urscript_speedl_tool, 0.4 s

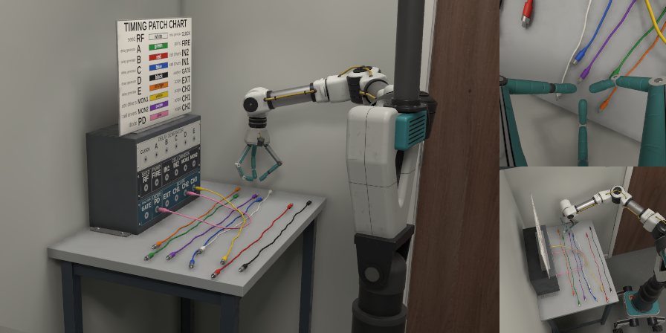R 35 618 2059, 0 100 0, -93 0 38, 24, tips 0 -18 168, 16 9 168, -16 9 168. Base. Camera 656, 1 26 97, 100 -2 0

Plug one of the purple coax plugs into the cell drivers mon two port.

speedl(in_tool([0.042, -0.001, 0.095, 0.00, 0.00, 0.10]), a=5)
rq_move(221)
set_thumb([0.000, 0.000, 0.000])
set_index([0.000, 0.000, 0.000])
set_middle([0.000, 0.000, 0.000])
set_base([0.000, 0.000, 0.000])
